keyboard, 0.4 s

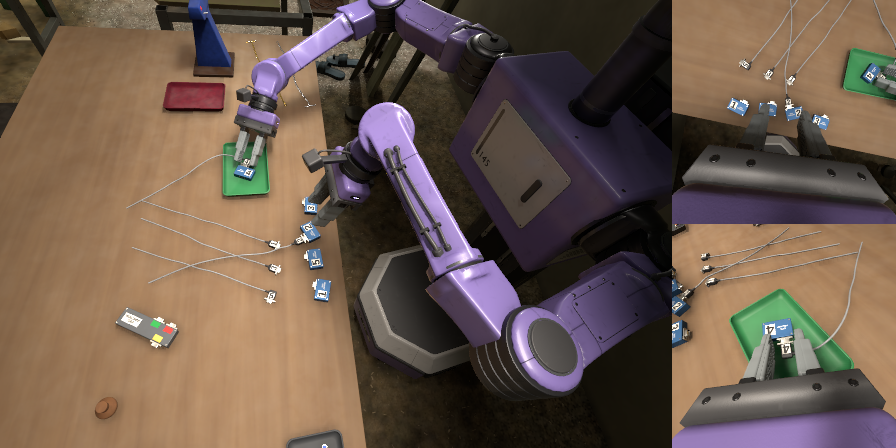R -149 680 599, -24 59 -77, -96 -1 30, 30. L 28 550 374, -41 91 -7, -17 0 99, 41. Camera 705, 9 84 53, 99 -11 0

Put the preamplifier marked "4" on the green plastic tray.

R> d8 r51 w25
